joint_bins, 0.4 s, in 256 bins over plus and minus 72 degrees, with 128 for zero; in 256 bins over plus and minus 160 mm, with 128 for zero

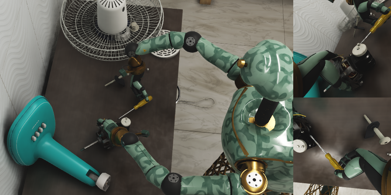R joints 101 34 48 52 146 82 -132, 416 -187 50, -59 68 -44, 36 -27 -89, 12, tips 13 25 104, 17 51 105, 3 49 105. L joints 91 11 75 64 84 31 -166, 531 -36 48, 15 -10 -98, -68 71 -18, 71, tips 3 1 103, 19 -84 106, 4 -81 105. Torso joints 567. Camera 373 714 1615, 2 -50 -86, -100 -9 3

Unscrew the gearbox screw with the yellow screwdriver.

127 127 128 126 129 129 128 0 128 128 128 128 128 128 128 128 128 128 128 128 128 128 128 128 177 128 128 128 128 128 128 128 128 128 128
